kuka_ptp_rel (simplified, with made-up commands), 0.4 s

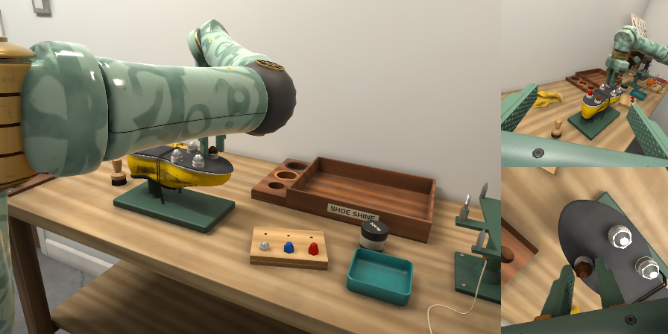R joints 95 14 -77 74 -143 122 128, 580 -58 916, 1 0 -100, -93 36 -1, 27. L joints -19 29 63 142 -83 75 -60, 348 336 1055, 75 -65 -7, -65 -76 -1, 110. Torso joints 239. Base. Camera -1 -551 1189, 76 52 -38, 57 -82 3

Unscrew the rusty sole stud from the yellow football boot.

R: PTP_REL {A1 0.08, A2 0.03, A3 -0.01, A4 0.00, A5 0.05, A6 0.06, A7 -0.05}
R: GRIP(0.0)
L: PTP_REL {A1 -0.02, A2 -0.04, A3 0.06, A4 0.04, A5 0.02, A6 0.03, A7 -0.01}
